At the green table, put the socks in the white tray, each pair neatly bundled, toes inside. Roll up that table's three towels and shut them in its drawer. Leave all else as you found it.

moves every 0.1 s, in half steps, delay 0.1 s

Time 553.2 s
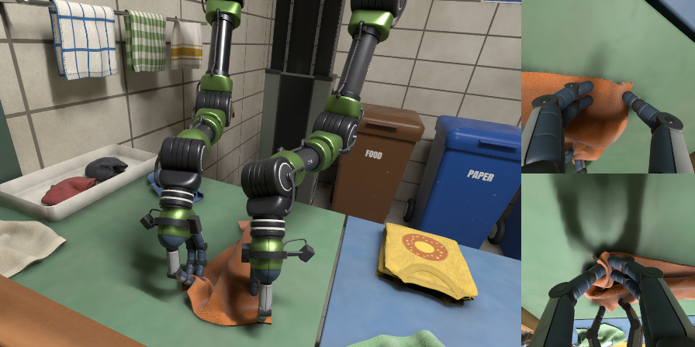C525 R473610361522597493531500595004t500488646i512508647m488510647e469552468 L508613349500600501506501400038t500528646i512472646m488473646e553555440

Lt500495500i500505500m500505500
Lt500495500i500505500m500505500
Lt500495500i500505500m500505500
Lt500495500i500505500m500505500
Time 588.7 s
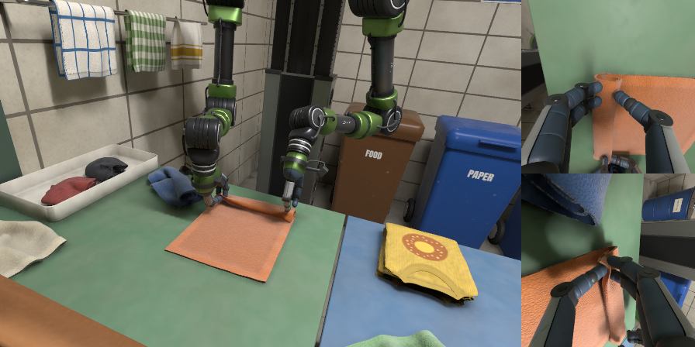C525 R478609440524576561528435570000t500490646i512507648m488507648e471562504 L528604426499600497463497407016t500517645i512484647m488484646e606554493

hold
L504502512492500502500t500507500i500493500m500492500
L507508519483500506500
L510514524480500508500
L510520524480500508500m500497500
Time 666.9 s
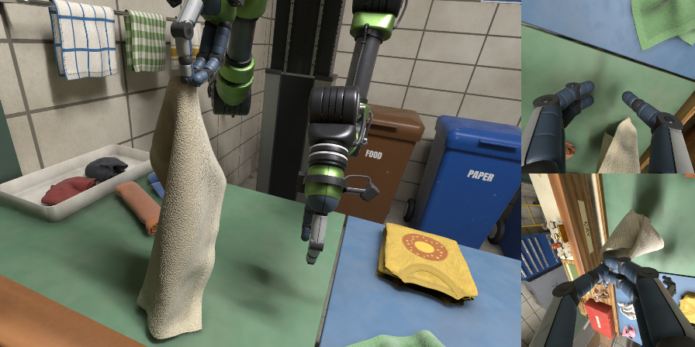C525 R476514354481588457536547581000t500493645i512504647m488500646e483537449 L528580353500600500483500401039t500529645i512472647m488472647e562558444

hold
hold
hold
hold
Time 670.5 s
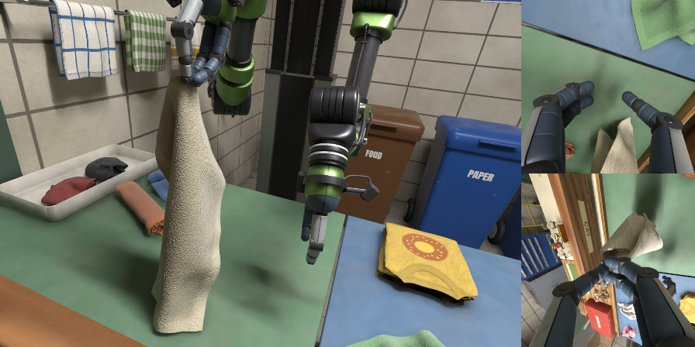C525 R476514354481588457536547581000t500493645i512504647m488500646e483537449 L528580353500600500483500401039t500529645i512472647m488472647e562558444

hold
hold
hold
hold
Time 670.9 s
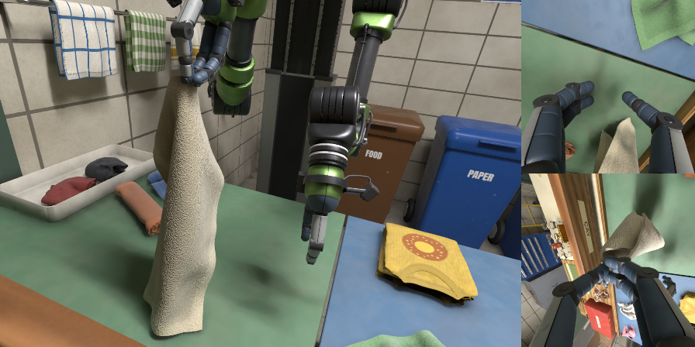C525 R476514354481588457536547581000t500493645i512504647m488500646e483537449 L528580353500600500483500401039t500529645i512472647m488472647e562558444

hold
hold
hold
hold
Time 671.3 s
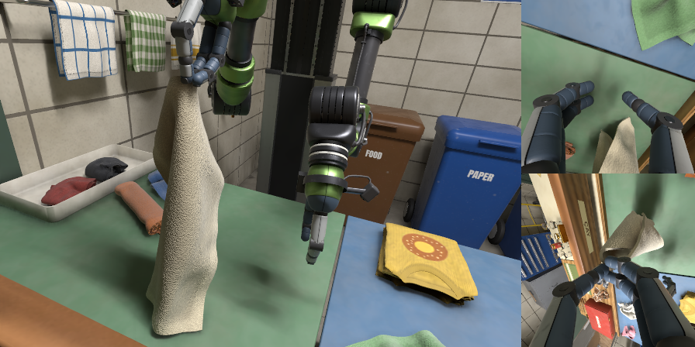C525 R476514354481588457536547581000t500493645i512504647m488500646e483537449 L528580353500600500483500401039t500529645i512472647m488472647e562558444

hold
hold
hold
hold
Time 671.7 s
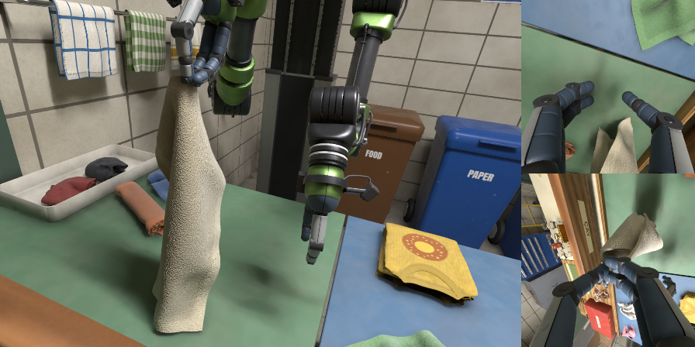C525 R476514354481588457536547581000t500493645i512504647m488500646e483537449 L528580353500600500483500401039t500529645i512472647m488472647e562558444

hold
hold
hold
hold
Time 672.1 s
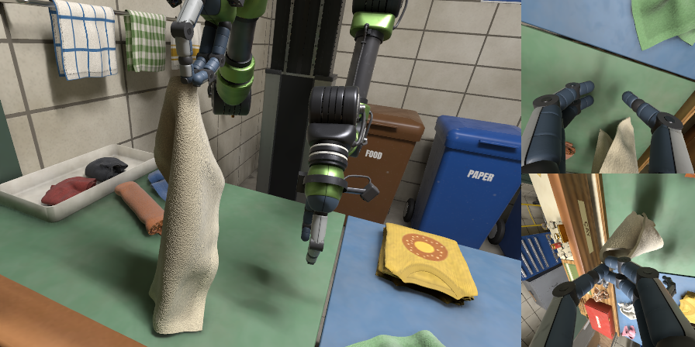C525 R476514354481588457536547581000t500493645i512504647m488500646e483537449 L528580353500600500483500401039t500529645i512472647m488472647e562558444

R499498503499502498500
hold
R501498502497504495500
R501498502495506491500
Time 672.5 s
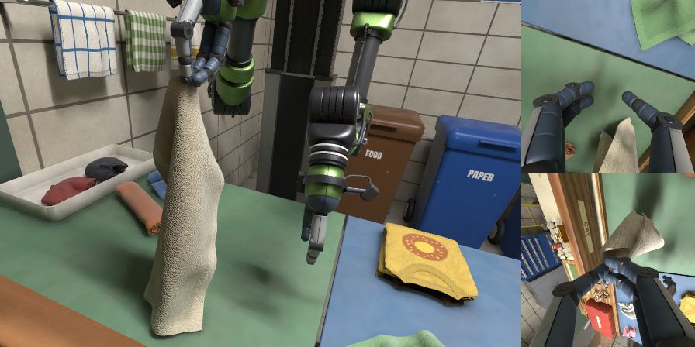C525 R476514354482588457537547581000t500493645i512504647m488500646e483537449 L528580353500600500483500401039t500529645i512472647m488472647e562558444

R503498501494510488500
R503498501492512484500
R503498501489516483500
R504500500487518480500
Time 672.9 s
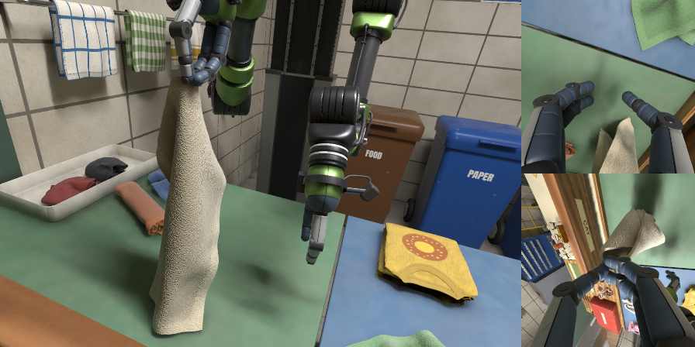C525 R477514354486588455544547577000t500493645i512504647m488500646e482538449 L528580353500600500483500401039t500529645i512472647m488472647e562558444

R504500500485520479500
R506500499484520477500
R506500499484522477500
R506500499482522478500
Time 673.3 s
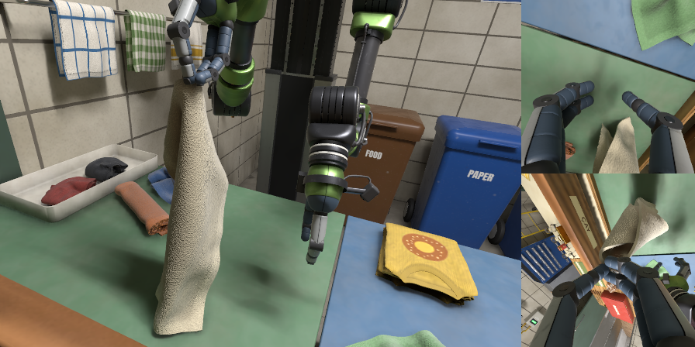C525 R478514353491586449558546567000t500493645i512504647m488500646e483539450 L528580353500600500483500401039t500529645i512472647m488472647e562558444

R506500499482522478500
R508500498481522481500
R508498498481522481500
R508500498482522482500
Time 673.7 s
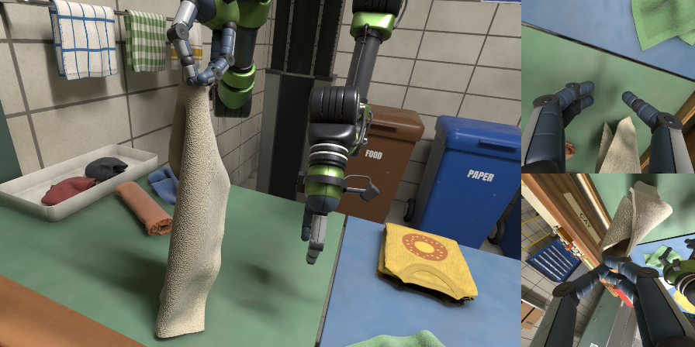C525 R479514352494581441571545555000t500493645i512504647m488500646e483540452 L528580353500600500483500401039t500529645i512472647m488472647e562558444

R509500500483522484500
R509500500484522486500
R509500500484522486500
R508500498485522488500
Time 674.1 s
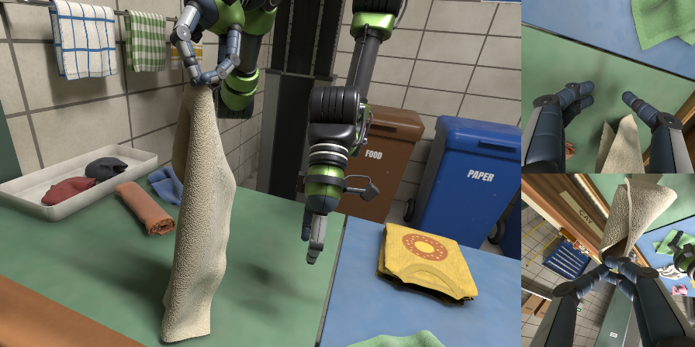C525 R481514352493575435581543541000t500493645i512504647m488500646e485542454 L528580353500600500483500401039t500529645i512472647m488472647e562558444

R508500498486522487500
R510500497487520489500
R510500497488522486500
R508500498489522483500
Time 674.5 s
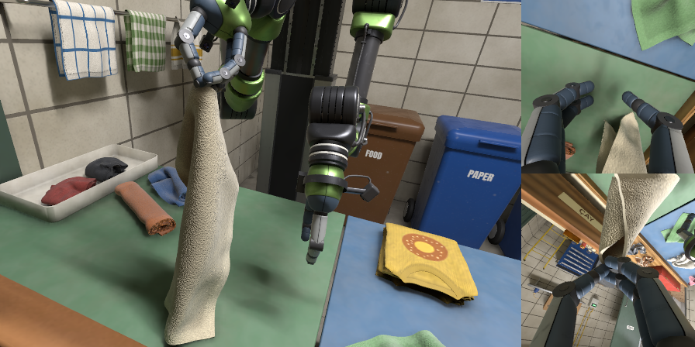C525 R482514351491571430588539528000t500493645i512504647m488500646e487542455 L528580353500600500483500401039t500529645i512472647m488472647e562558444

R508500498492522480500
R508498498492520475500
R508498498492520471500
R508500498492522466500
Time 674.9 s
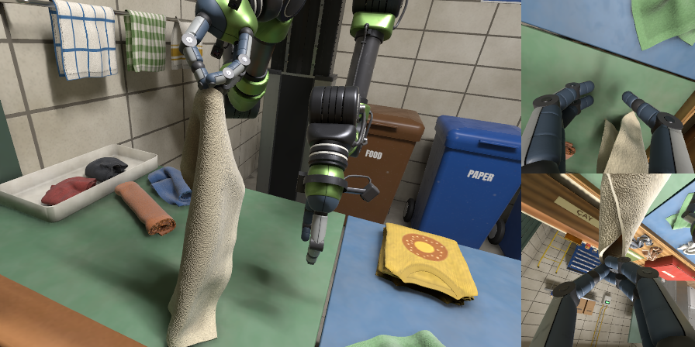C525 R484514350490568428594530515000t500493645i512504647m488500646e488540453 L528580353500600500483500401039t500529645i512472647m488472647e562558444

R508500498491522462500
R508500498492522459500
R508498498490522455500
R508500498490522455500
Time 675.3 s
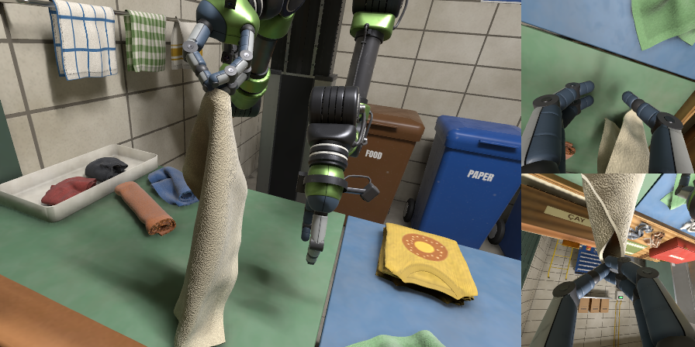C525 R485515349496566425600509502000t500493645i512504647m488500646e488538451 L528580353500600500483500401039t500529645i512472647m488472647e562558444

R506500499490520455500
R506500499491518457500
R504500500492516459500
R504500500492514463500
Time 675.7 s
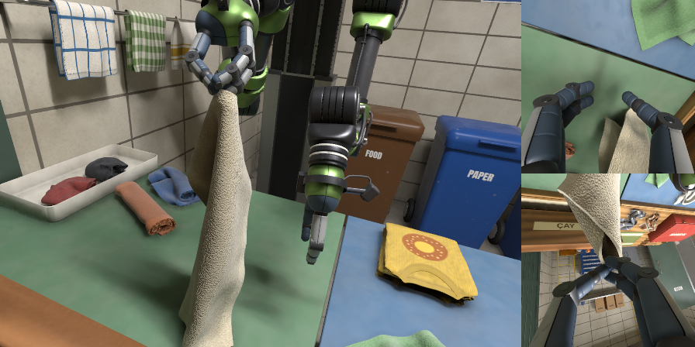C525 R487515348503562422598485491000t500493645i512504647m488500646e487538450 L528580353500600500483500401039t500529645i512472647m488472647e562558444

R503498501493512470500
R503498501494508476500
R503498501496506484500
R501500502498504488500
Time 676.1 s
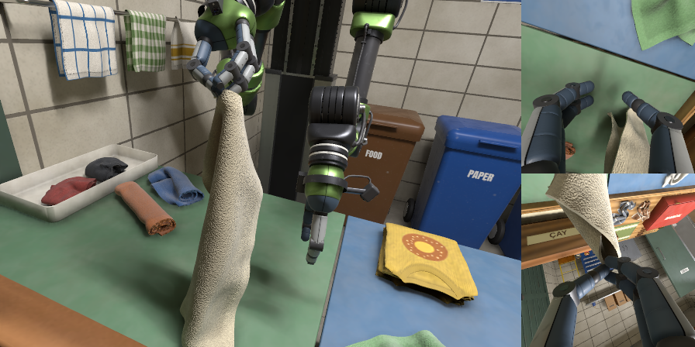C525 R487515347508558419594468486000t500494645i512504647m488500646e486538449 L528580353500600500483500401039t500529645i512472647m488472647e562558444

hold
R499498503
hold
hold
